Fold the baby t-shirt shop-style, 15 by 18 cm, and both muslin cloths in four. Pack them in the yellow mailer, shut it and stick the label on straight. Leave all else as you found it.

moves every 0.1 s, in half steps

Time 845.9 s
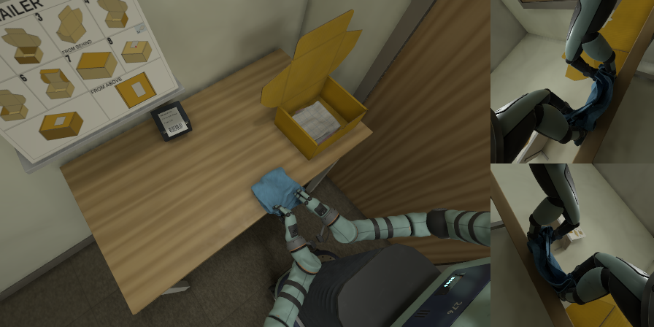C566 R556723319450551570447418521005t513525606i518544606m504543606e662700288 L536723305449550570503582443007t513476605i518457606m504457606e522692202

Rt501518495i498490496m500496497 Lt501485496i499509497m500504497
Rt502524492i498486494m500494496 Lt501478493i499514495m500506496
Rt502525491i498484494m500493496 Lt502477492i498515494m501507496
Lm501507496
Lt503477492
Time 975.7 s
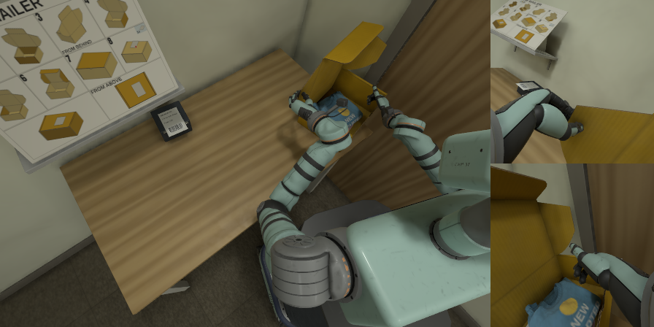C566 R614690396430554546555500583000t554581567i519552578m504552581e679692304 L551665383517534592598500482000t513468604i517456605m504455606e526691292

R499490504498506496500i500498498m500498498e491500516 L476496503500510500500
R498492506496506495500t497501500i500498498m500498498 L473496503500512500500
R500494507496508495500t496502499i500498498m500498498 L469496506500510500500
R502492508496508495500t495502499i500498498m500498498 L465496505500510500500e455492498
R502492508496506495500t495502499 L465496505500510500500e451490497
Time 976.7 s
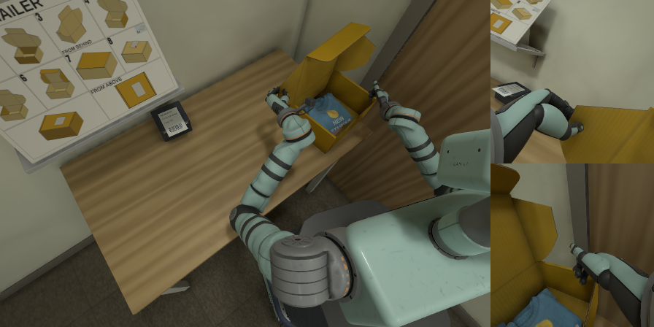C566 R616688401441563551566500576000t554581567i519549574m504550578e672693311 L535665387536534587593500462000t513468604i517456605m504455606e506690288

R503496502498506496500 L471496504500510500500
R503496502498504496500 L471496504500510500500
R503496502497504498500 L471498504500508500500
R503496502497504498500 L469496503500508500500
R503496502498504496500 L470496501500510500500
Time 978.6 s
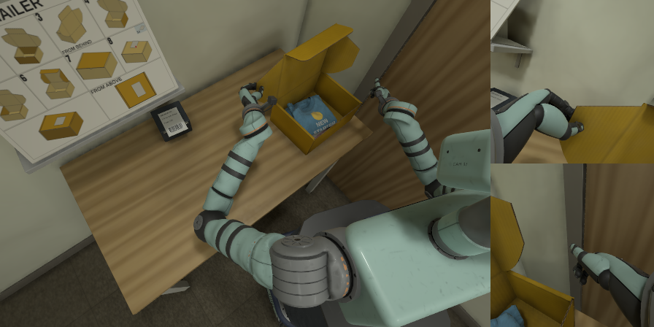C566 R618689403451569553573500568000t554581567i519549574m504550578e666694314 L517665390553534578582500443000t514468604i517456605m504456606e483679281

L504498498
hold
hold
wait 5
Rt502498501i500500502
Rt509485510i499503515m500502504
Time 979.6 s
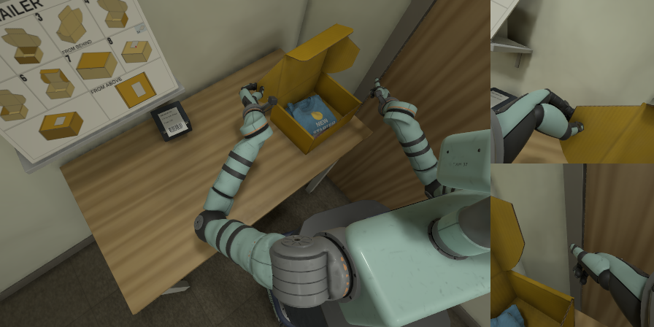C566 R618689403451569553573500568000t554580567i519549575m504550578e666694314 L518665390553534578582500443000t514468604i517456605m504456606e484680281

Rt507459526i499516528m500512518
Rt487434535i499535527m500524525
Rt458425529i499537515m500533522 Lt501493498
Rt455443515m500529511
Rt464467502m500518503
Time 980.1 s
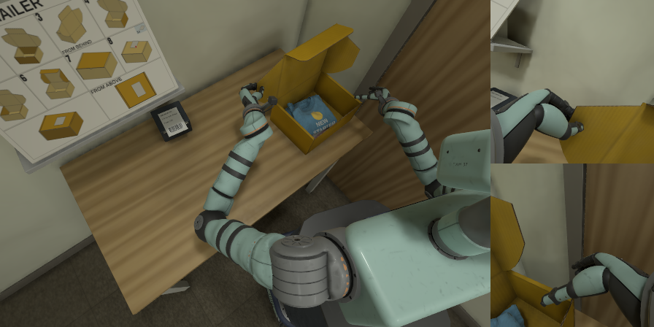C566 R618689403451569553573500568074t525499606i518589604m503584606e666694314 L518665390553534578582500443000t513468604i517456605m504456606e484680281

Rt487487498m500509500
Rt492493498
R500498500t496505500i500495501m500495500
R498500503500502500500t496512500i500490501m500488500
R494502505500504500500t498514501i500488501
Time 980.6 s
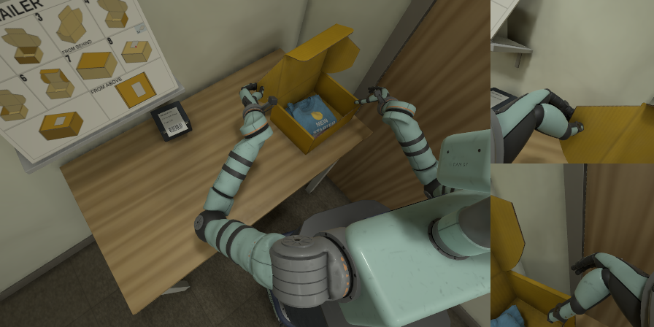C566 R618689404451569553573500568070t513499605i518582605m503582606e665694314 L518665390553534578582500443000t513468604i517456605m504456606e484680281

R492504509500504500500t500511500i500488500m500489500
R492508511500504500500t500511500i500488500m500488500
R491508513499506502500t500512500i500489500m500488500
R490508510499506502500t500513500i500488500m500488500
R492508509500504500500t500510500i500488500m500488500e492496511
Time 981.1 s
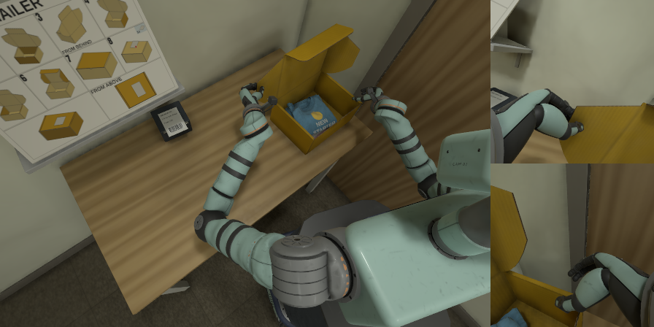C566 R615692407453570554576501565039t512514605i517566605m503567606e661694316 L518665390553534578582500443000t513468604i517456605m504456606e484680281

R492510509500504500500t500502499i500498499m500498499
R493510510500504500500t500499500i500498500m500498500
R493510507t500499500i500499500m500499500
R494512505t500505500i500495500m500496500
R495514507t500501500i500499500m500498500
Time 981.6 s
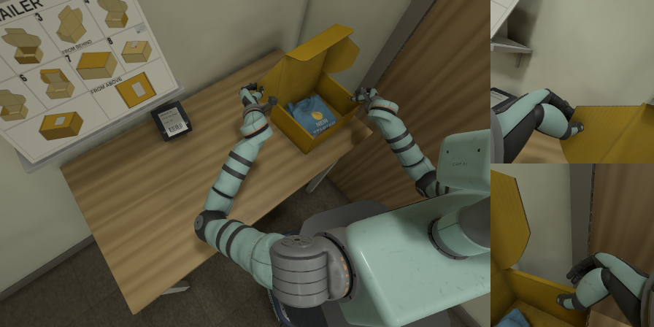C566 R613696410455570556578500563029t513518605i517560605m503560605e659694318 L518665390553534578582500443000t513468604i517456605m504456606e484680281

R495514507t500502500i500499500
R495514507t500506498i500496499m500497499
R495514504t500502500i500499500m500499500
R496512502t500506499i500497499m500498499
R498510503t500498501i500501501m500500501
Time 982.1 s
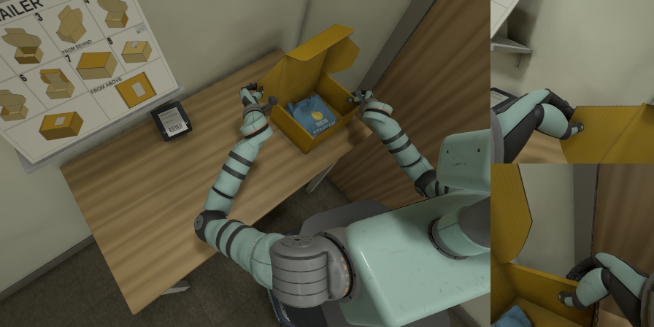C566 R611701412455570556578500563021t513524604i517556605m504558605e659694318 L518665390553534578582500443000t513468604i517456605m504456606e484680281

R499506502
hold
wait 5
R502496497
hold
Lt500492498
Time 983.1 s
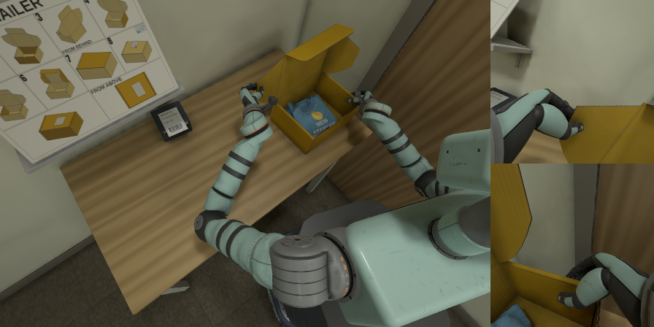C566 R611701412455570556578500563024t513521605i517558606m504558606e659694318 L518665390553534578582500443000t513468604i517456605m504456606e484680281

hold
Rt500503500i500496500m500497500
Rt500506500i500493500m500494500
hold
Rt500505500i500493500m500494500
Rt500505500i500493500m500494500
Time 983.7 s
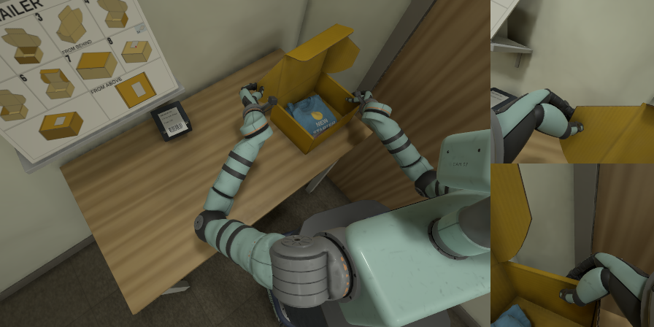C566 R612701412455570556578500563011t513527605i518551606m504551606e659694318 L518665390553534578582500443000t513468604i517456605m504456606e484680281

Rt500505500i500498499m500494499
Rt500505500m500499499
Rt500502499i500495499m500498499
Rt501508497i500490498m500496498
Rt501513495i499486496m500493497
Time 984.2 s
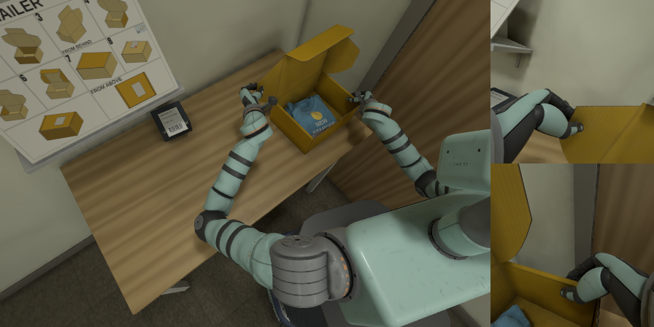C566 R612701412455570556578500563006t513530605i518548606m503549606e659694318 L518665390553534578582500443000t513468604i517456605m504455606e484680281

Rt502517494i499486495m500493497
hold
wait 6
R500498493500504500500 L498496499500502500500
R497498486500506500500e495504497 L494496501500504500500
R495498479500506500500 L492496504500508500500
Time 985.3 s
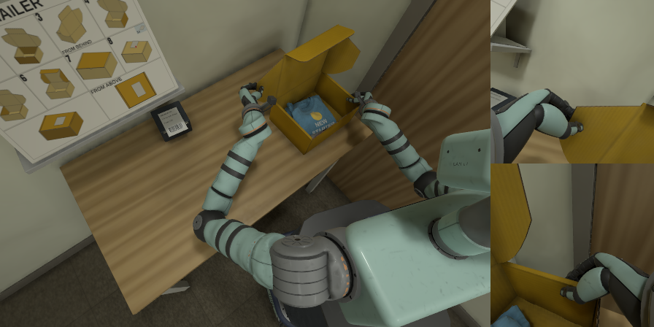C566 R611702411456570557579500561005t513530605i518547606m503548605e658694318 L517665390555534577582500442000t513468604i517456605m504455606e483679281

R494496477500508500500 L491496506500510500500
R494498474500510500500 L490498508500510500500
R494498474500510500500 L490496508500510500500
R494498474500510500500 L490496508500510500500t502492497
R494498474500510500500 L492496509500510500500
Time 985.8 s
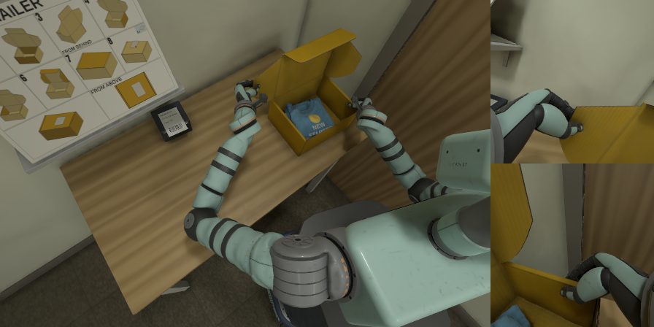C566 R610702405461570560584500554005t513530605i518547606m503548605e653697312 L515665393562534571575500434000t513468604i517456605m504455606e477673281

R494498474500510500500 L492496509500508500500
R493498475500510500500 L493496507500508500500
R493498475500510500500 L493498507500510500500e481468506
R494498474500510500500 L492496509500510500500e480466508
R491498474500510500500 L493496510499510502500
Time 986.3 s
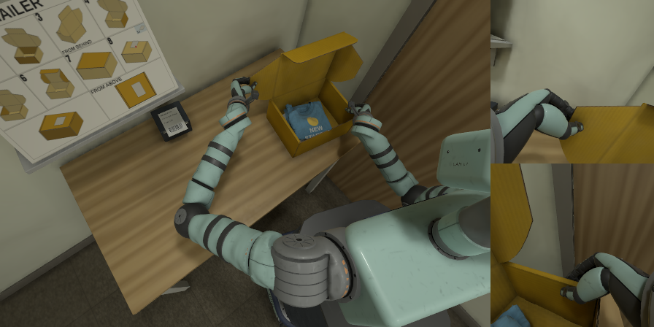C566 R609701399467570564589500546005t513530605i518547606m503548605e647700307 L512665395567534566570500428000t513468604i517456605m504455606e472666282

R492500477500510500500 L494496508499510502500
R494500481500508500500 L495496507500508500500
R496500485500506500500 L498496503
L499496502500502500500
hold
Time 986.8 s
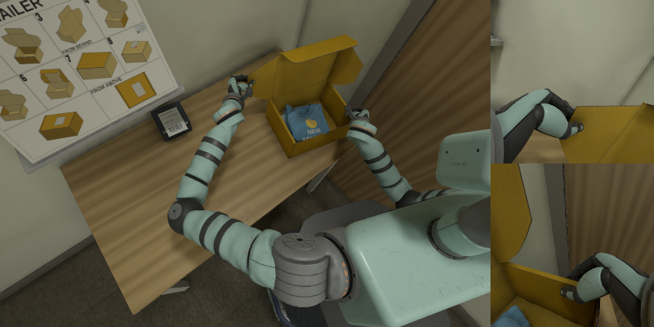C566 R607702394472569566592500539005t513530605i518547606m503548605e642701303 L511665397572534561565500424000t513468604i517456605m504455606e470661284

Rt500517493i499486494m501495498
hold
hold
R501498498
hold
L504496498
hold
L504496498
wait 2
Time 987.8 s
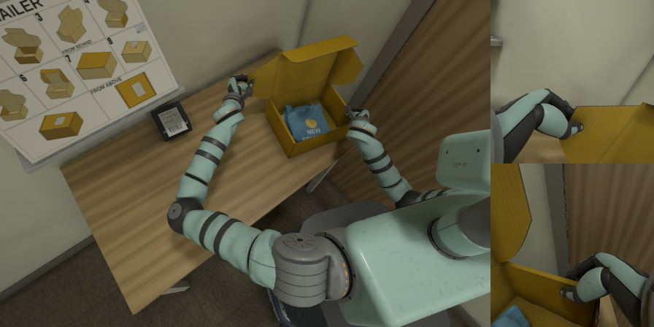C566 R607702394472570566592501539004t513530605i521546606m504547605e642701303 L511665397572534561565500424000t513467604i517456605m504455606e470661284

L506496495500496500500
L508496491500490500500
L510498485500484500500
Rt501517493i496486494m500496499 L513496482500480500500
L514496480500478500500
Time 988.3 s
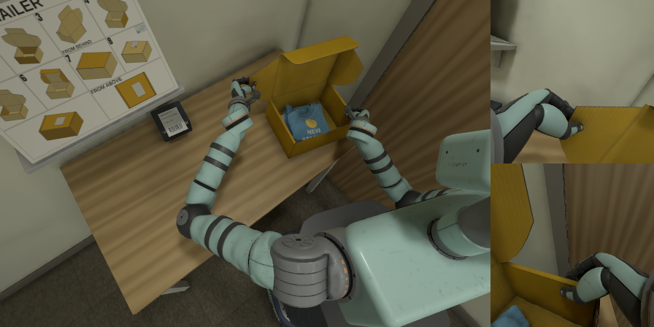C566 R607702394472570566592501539004t513530604i519547606m504548606e642701303 L512665394563534569574500433000t513467604i517456605m504455606e474669282

L515498481500478500500
L514498483500478500500
L516496484500478500500
L516496484500476500500
L517496483500476500500
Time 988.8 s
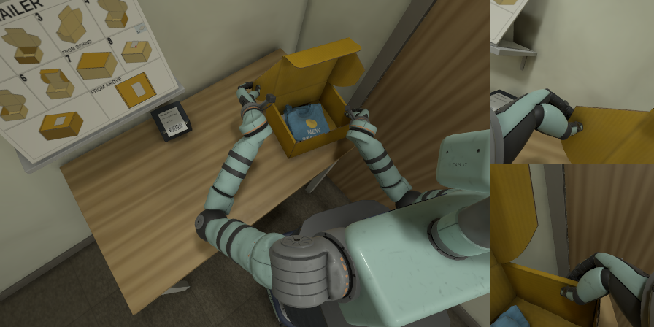C566 R607702394472570566592500539004t513530604i518547606m504548606e642701303 L515664390547534581586500450000t513467604i517456605m504454606e484680282

L519498484500478500500
L517498485500478500500
L517498485500478500500e545524509
Re505498506 L517498485500476500500e546522510
L519498487500476500500
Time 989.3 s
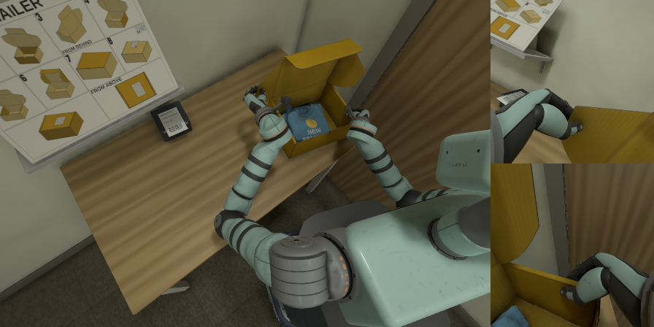C566 R607702394472570566592500539004t513530604i518547606m504548606e643701304 L518664387529534589595500469000t513467604i517456605m504453606e497687284

L522496486500478500500
L522496486500478500500
L521498488500478500500
L522498489500478500500
L525498488500476500500
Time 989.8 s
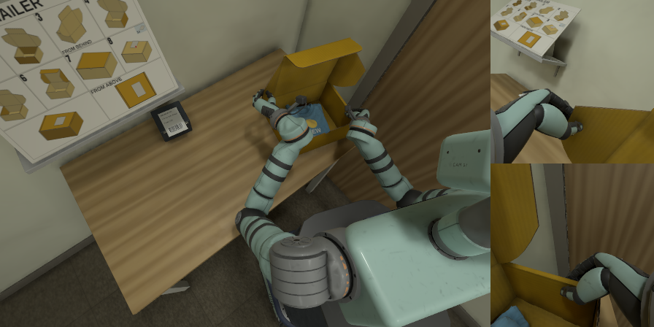C566 R607702394472570566592500539004t513530604i518547606m504548606e643701304 L523664384510534593599500489000t513467604i517456605m504454606e511692286

L530498489500476500500
L531496490500478500500e553500515
L527496492500482500500
L522498493500488500500
hold
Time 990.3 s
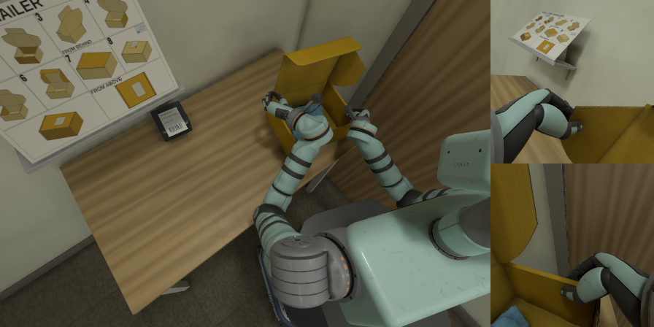C566 R607702394472570566592500539004t513530604i518547606m504548606e643701304 L529664382495534594600500505000t513467604i517455605m504454606e524693289

L504498498500498500500
hold
hold
hold
L505498496
L511498495500498500500
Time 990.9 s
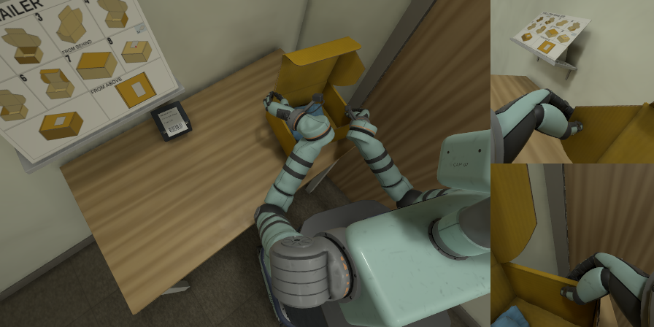C566 R607702394472570566592500539004t513530604i518547606m504548606e643701304 L529664382495534594600500506000t513467604i517455605m504454606e525693290

L517498497500496500500
L521500498500496500500
L521500498498496499500e514496507
L521498498501496498500e508494510
L522498500e508494510
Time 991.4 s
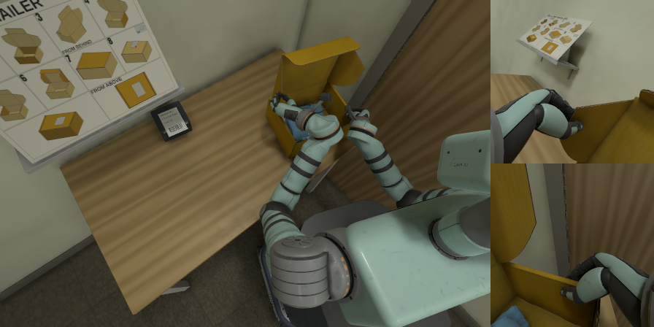C566 R607702394472570566592500539004t513530604i518547606m504548606e643701304 L535665382491534594600500509000t513467604i517455605m504455606e529692291

L522496500500498500500e506492512
L520496499e506492512
L520498502500498500500e506492512
L520498502e508492513
L520496502500498500500e508492513
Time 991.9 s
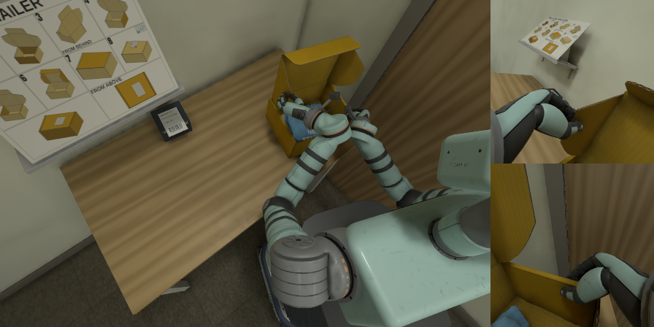C566 R607702394472570566592500539004t513530604i518547606m504548606e643701304 L540665383489534593599500511000t514467604i517455605m504456605e531690294

L519498504
L519498504
L517498504
L510498502500498500500
L507498500
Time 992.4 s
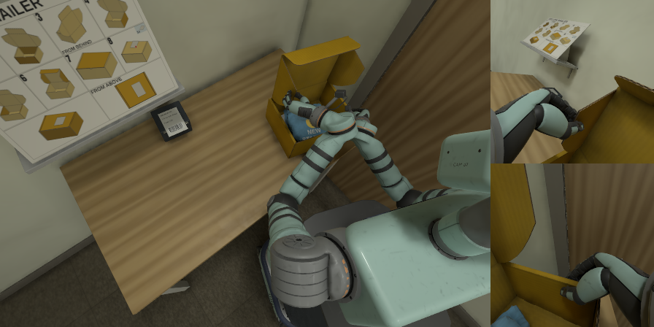C566 R607702394472570566592500539004t513530604i518547606m504548606e643701304 L544665384488534593599500513000t514468604i517455605m504456605e535688296

L503496499
hold
hold
Lt499492497i500505498
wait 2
L506498502
L512498504
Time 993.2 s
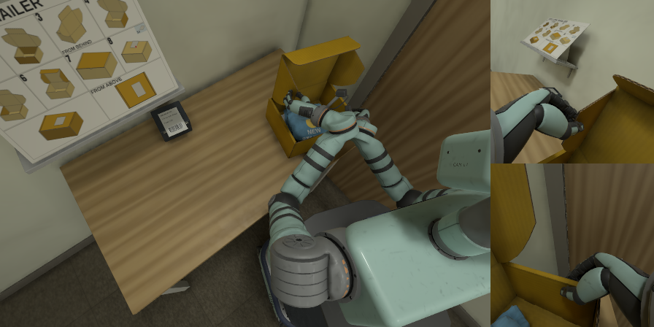C566 R607702394472570566592500539004t513530604i518547606m504548606e643701304 L545665385488534593599500513000t514468604i518455605m504456605e535688296

L517498507e519496501
L520500506499502497500e522496500
L517502504i500504499m500503499e516498499
L510502500e509500497
L506504492503502499500e501506491
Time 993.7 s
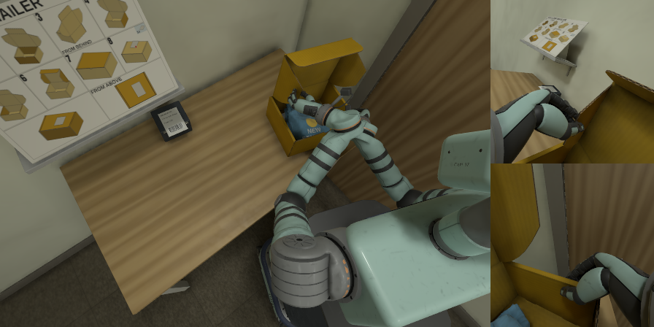C566 R607702394472570566592500539004t513530604i518547606m504548606e643701304 L549666386488534593599499513001t514469604i518454606m504455606e540687296

L502506487e495510487
L498508482503502499500e493514483
L498508479504504501500e490516479
L499510480e492516477
L499510480503502499500e495514479
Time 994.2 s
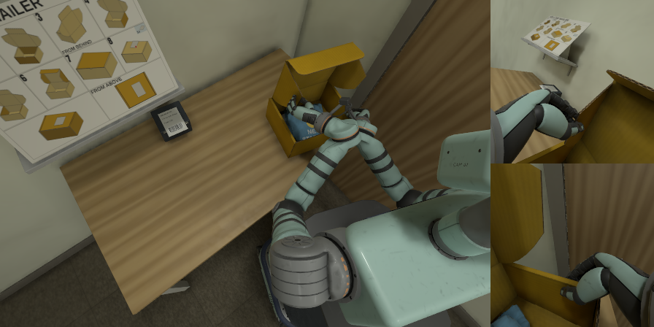C566 R607702394472570566592500539004t513530604i518547606m504548606e643701304 L548669382490531594599499511001t514469604i518454606m504455606e539691292

L498512482503502499500e493514478
L500510483504502501500e495512479
L500512483504502501500e495512479
L500512486e495512479
L499510487503502499500e497508483
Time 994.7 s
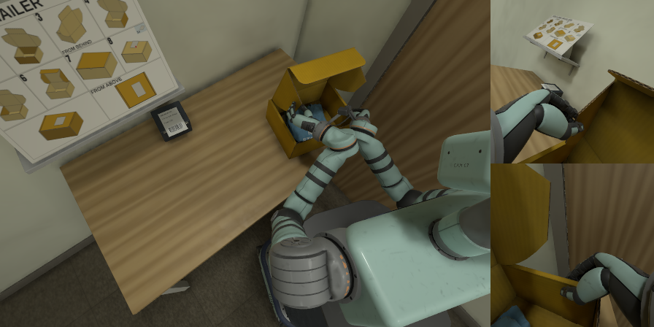C566 R607702394472570566592500539004t513530604i518547606m504548606e643701304 L548672378491528596600499510001t514468604i518454606m504456606e538694286

L500508490e497506486
Le500504493
hold
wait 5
L500498500
L499496502
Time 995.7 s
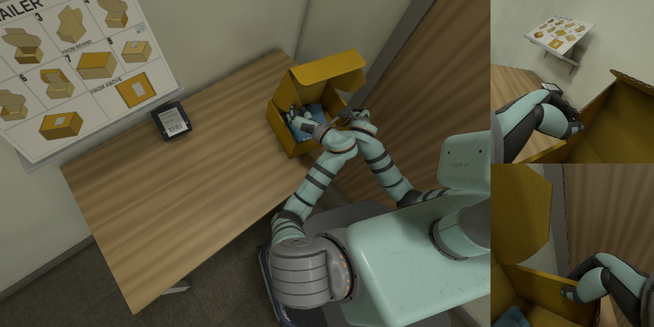C566 R607702394472570566592500539004t513530604i518547606m504548606e643701304 L548673377491527596600499509001t515468604i518454606m504456606e538695284

L498494503t497492497
L498492503
L499492504e492496509
L499492504
L499494502
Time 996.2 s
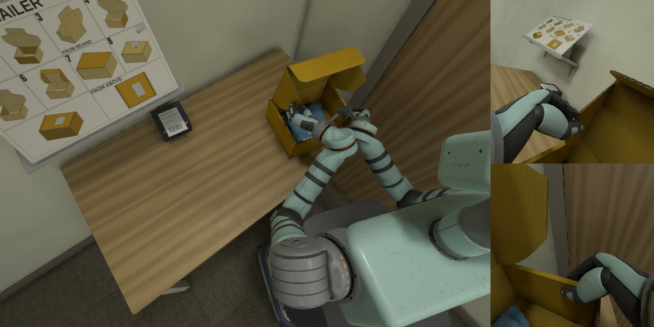C566 R607702394472570566592500539004t513530604i518547606m504548606e643701304 L548671379491528596600499509001t514468604i518454606m504456606e537694286

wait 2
Rt500508498i499493498m500497499
Rt499500500i500499500m500499500
Rt500499500i500501500m500501500
Rt500499500i500502500m500502500
Rt500498500m500503500
Rt500497500i500502500m500503500
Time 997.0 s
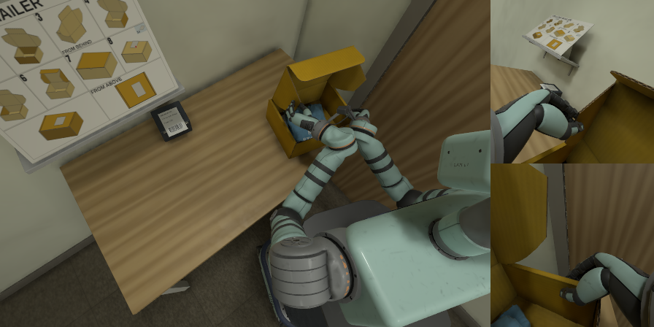C566 R607702394472570566592501539010t513528605i518550607m504550606e643701304 L548671379491528596600499509001t514468604i518454606m504456606e537694286

Rt500492500i500510499m500509500
Rt500487500i500518498m500513499
Rt500484500i499520497m500515499
Rt500489500i500512499
Ri500504500
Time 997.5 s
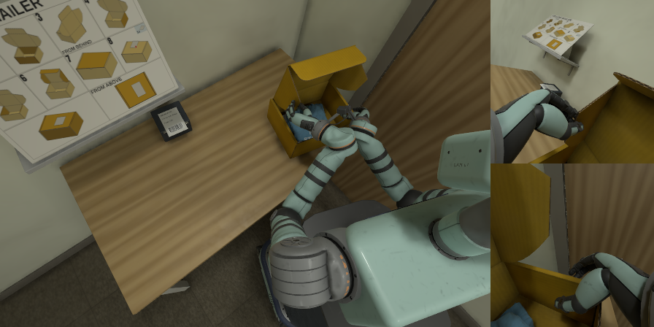C566 R607702394472570566592501539043t513512605i518569604m504566605e643701304 L548671379491528596600499509000t514468604i518454606m504456606e537694286

Ri500499501
hold
hold
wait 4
R502484497502498501500
R502468497506496502500
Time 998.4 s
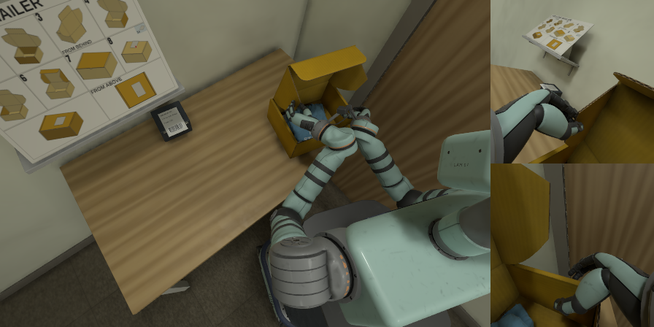C566 R607701394471569566592501540044t513511605i518568605m504568605e643701304 L548671379491528596600499509000t514468604i518455606m504456606e537694286

R502456497509494501500
R502450497510492502500
R503458499513492506500e524498507
R502470501516492509500
R501476506519492508500
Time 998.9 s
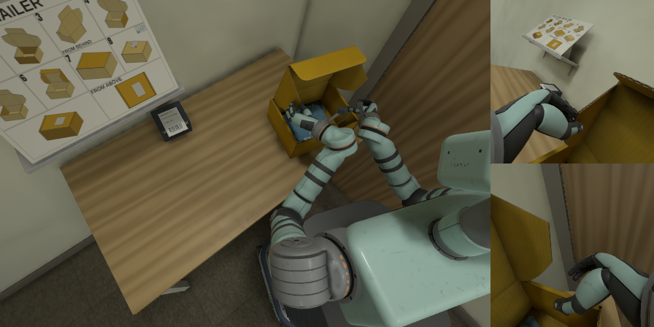C566 R608689394462559572588500547044t513511605i518568605m504568605e648700305 L548671379491528596600499509000t514468604i518454606m504456606e537694286

R499480509520492509500
R498482510519492511500
R496486512519492511500
R494488515519492511500
R493490514518492510500e509500497
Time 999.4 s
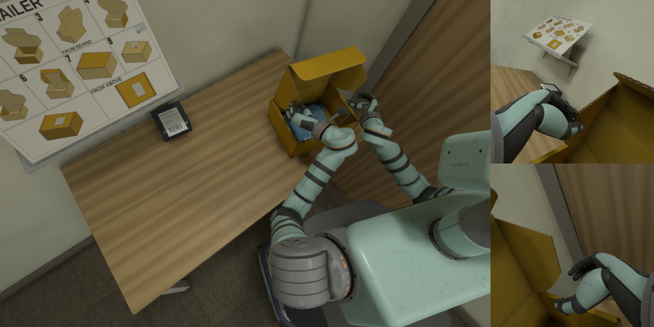C566 R606685399451541577585500553044t513511605i518568605m504568605e656699307 L548671379491528596600499509000t514468604i518455606m504456606e537694286

R491490513518492510500e496504488
R488492514519492511500e495504487
R485494514519492511500e491504489
R481494513518492513500e487504491
R477496508516492511500
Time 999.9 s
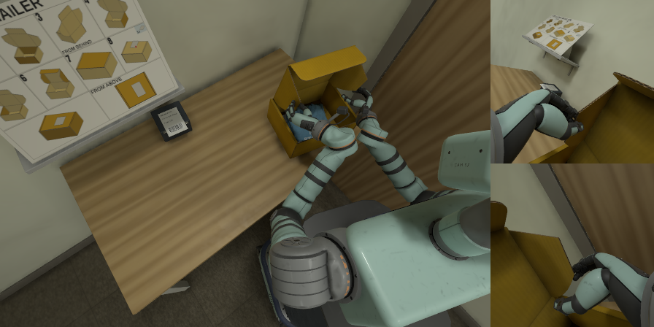C566 R602684402443524579581500559044t513511605i518568605m504568605e654700303 L548671379491528596600499509000t514468604i518454606m504456606e537694286

R472498502513494509500
R469498496510496507500
R471498489507496505500
R482498490
R493496495
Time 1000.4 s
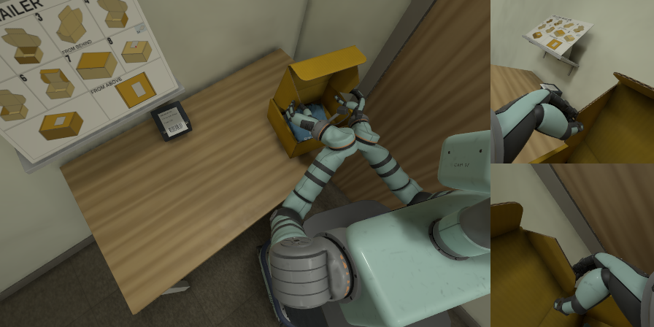C566 R595684402439514578578500562044t513511605i518568605m504568605e652701302 L548671379491528596600499509000t514468604i518455606m504456606e537694286

hold
Ri500499500
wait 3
L502500497500502500500
L503504495
L503506492502502501500
Ri500499500 L504506491502502501500
